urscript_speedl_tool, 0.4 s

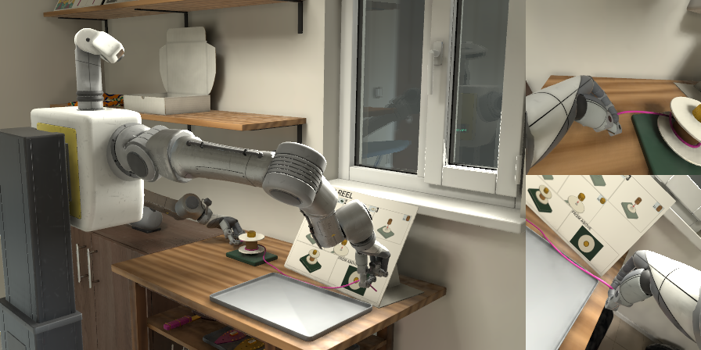R 272 579 1486, 0 100 0, 66 0 75, 0, tips 19 45 123, 20 55 123, 7 48 67, -11 47 60. L -86 657 2107, 52 73 -43, -63 -1 -78, 0, tips 19 -45 123, 20 -56 124, 7 -49 68, -11 -47 60. Base. Camera 673, 0 19 98, 100 1 0

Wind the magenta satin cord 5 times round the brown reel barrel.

speedl(in_tool([-0.019, -0.006, 0.002, 0.00, 0.00, 0.00]), a=5) # right
rq_move(255) # right
set_thumb([0.000, 0.000, 0.000]) # right
set_index([0.000, 0.000, 0.000]) # right
set_middle([0.000, 0.000, 0.000]) # right
set_ring([0.000, 0.000, 0.000]) # right
speedl(in_tool([0.001, 0.000, 0.000, 0.00, 0.00, 0.00]), a=5) # left
rq_move(255) # left
set_thumb([0.000, 0.000, 0.000]) # left
set_index([0.000, 0.000, 0.000]) # left
set_middle([0.000, 0.000, 0.000]) # left
set_ring([0.000, 0.000, 0.000]) # left
set_base([0.000, 0.000, 0.000])
